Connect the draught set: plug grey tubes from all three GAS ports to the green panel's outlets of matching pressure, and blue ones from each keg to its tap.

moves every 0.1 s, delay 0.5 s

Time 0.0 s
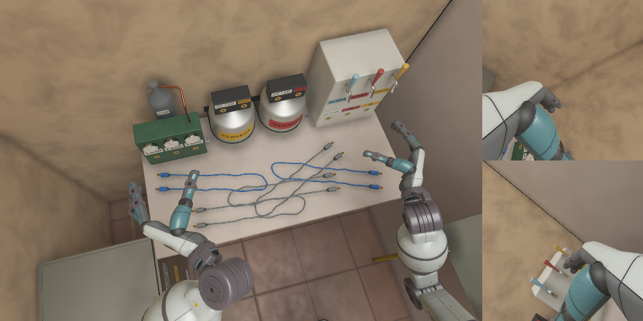C569 R607724354432510573573499568119t521486652i530630654m506630655e665815245 L454669302488505599596476513119t521514652i530370654m506370654e429737194

hold
B500502504
B501508513
B502517526
B503525538
B504530546
B504533551
B503533551
B503530548
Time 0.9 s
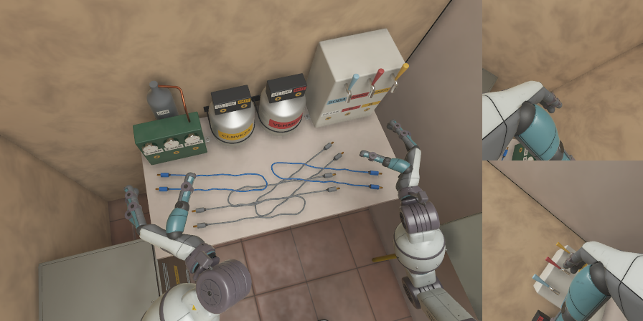C569 R602724354430510571572500570119t521486652i530630654m506630655e663815246 L451669299486505599596477515119t521514652i530370654m506370654e428737192

B503525540
B502518530
B501510517
hold
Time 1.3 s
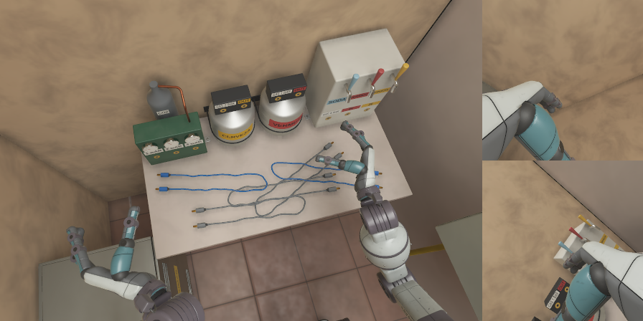C569 R564724351422510561562499579119t521486652i530630654m506630655e641815252 L421669276473506596593476528119t521514652i530370654m506370654e415737169

hold
hold
hold
hold
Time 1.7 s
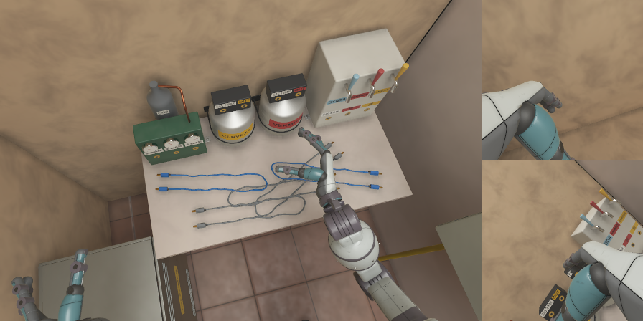C569 R534723345416510553553499585119t521486652i530630654m506630655e620815255 L400670255463505593590476537119t521514652i530370654m506370654e405737146

hold
hold
hold
hold
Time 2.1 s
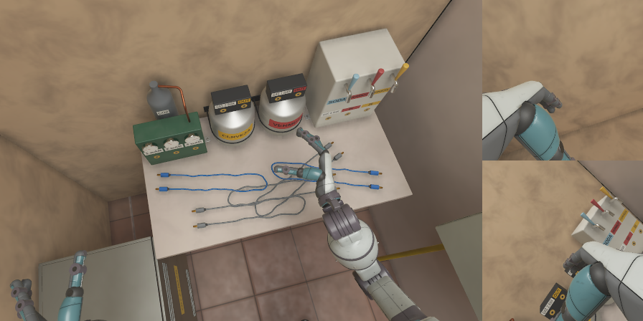C569 R535724345416510553553499585119t521486652i530630654m506630655e619815255 L402669255463505593590476538119t521514652i530370654m506370654e405737144

Ri499500500m500492500
Ri496500500m500468494
Ri493500499m501438471
Ri493500499m502436445
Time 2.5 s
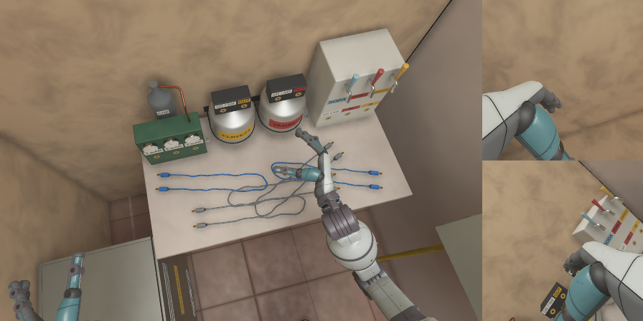C569 R535724345416510553553499585119t521486652i530630654m506630655e619815255 L401669255462505593589476538119t521514652i530370654m506370654e405737144

hold
hold
Rm501497491
Rm501499493
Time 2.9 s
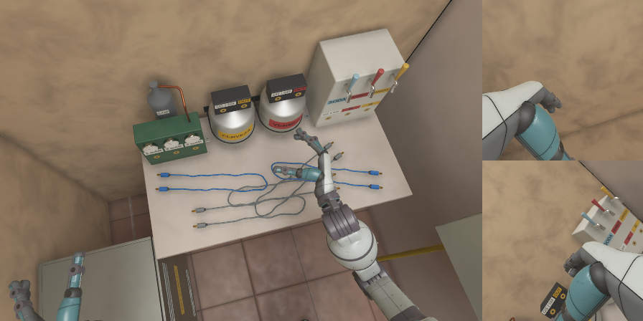C569 R535724345416510553553499585112t521486652i528629654m506609652e619815255 L401669255462505592589476538119t521514652i530370654m506370654e405737144

hold
hold
R487508500t500503501i500490502
R473516501t500506501i500487502
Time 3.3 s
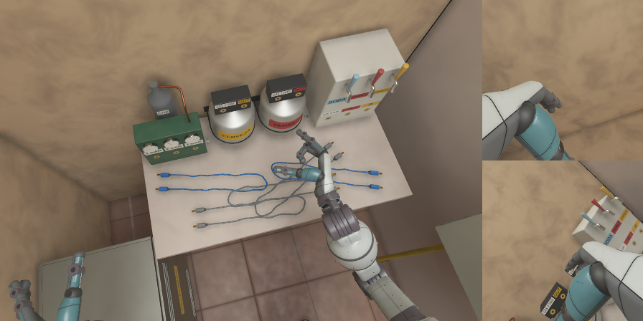C569 R535724345416510553553499585086t521486652i522629653m508555599e619815255 L401669255462505592589476538119t521514652i530370654m506370654e405737144

R460523501498500498500t500509501i500485501e486501499
R454526502497501495500t500510500i500488500e490495511
R451527503496502494500t500510500i500489500e491490520
R451529502495501493500t500511500i500490497e486489520
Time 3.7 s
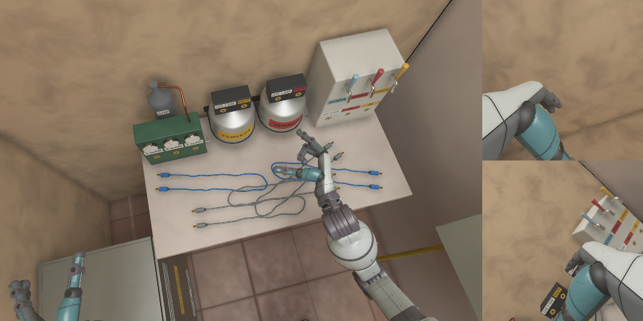C569 R534724345416510553553499585085t521486652i522629653m509555593e619815255 L401669255462505593589476538119t521514652i530370654m506370654e405737144

R451527501494501492500t500511500i500489491e485486525
R450528501494501492500t500511500i502490486e481485524
R450527502494501492500t500510495i502491484e479482527
R450528502493501491500t501511487i502491489e478480528
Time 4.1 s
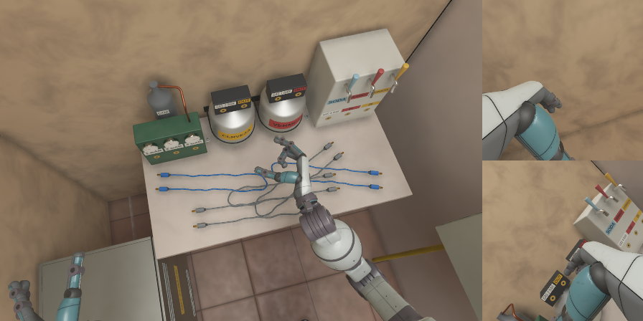C569 R518733346417515553554499584065t522497653i522611654m509555593e613815255 L401669255462506592589476538119t521514652i530370654m506370654e405737144

R451528502493501491500t502511483i502491495e477475532
R450527501493501491500t502509485i501497499e475472533
R450529501493501490500t501508491i500496500e475466536
R450528502493501490500t500509496i500497500e469467529
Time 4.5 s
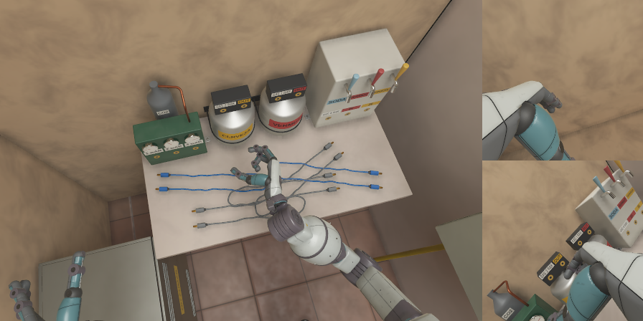C569 R498746347420527553556500583045t522510653i523596643m509555593e607810264 L401669255462505592589476538119t521514652i530370654m506370654e405737144

R452528503493502490500t499500502i500497499m500500499e461476514
R452530502493501490500t501506500i502491497m500500497e454484500
R451530501493501491500t500497499i500499500m500499500e452486494
R451530501493501492500t501501498m500500501e452485492
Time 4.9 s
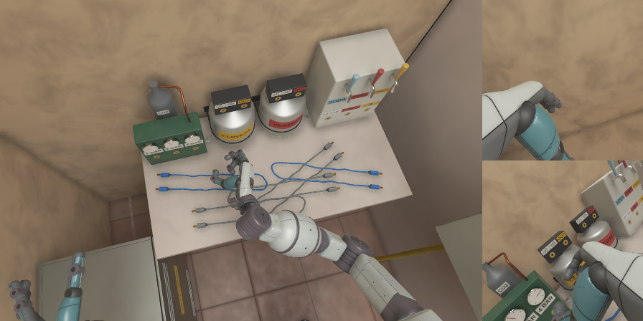C569 R478758348426542552558501582027t524524635i525588635m509555593e597801276 L401669255462506592589476538119t521514652i530370654m506370654e405737144

R452531501494501492500t500502499e451484490
R452532501494501492500t501507498i501495498m500500498e455477495
R454533500494501493500t500501500i500501500m499500500e461466505
R459532500495501494500t500500501i500501500m499500500e466460511
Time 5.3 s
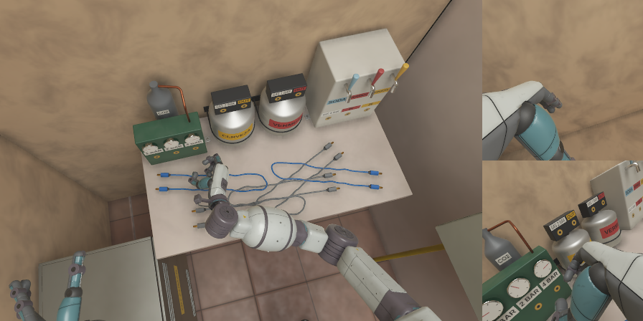C569 R458771349434556550560500580018t524529635i526581634m509555592e582790283 L401669255462506592589476538119t521514652i530370654m506370654e405737144

R471529501496501495500m500500501e475467509
R482524501497500496500e483478506
R491514500t500501500e492489503
hold
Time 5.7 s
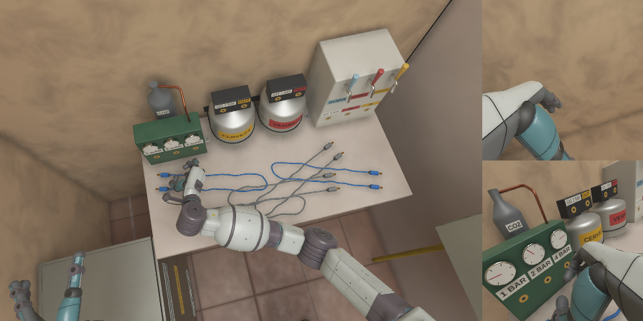C569 R439784350442567546562500578014t525533632i526581634m509554592e563783280 L401669255462506592589476538119t521514652i530370654m506370654e405737144

hold
hold
R493510507t500499500i500502501e495490504
R486519515499499500500e487478506
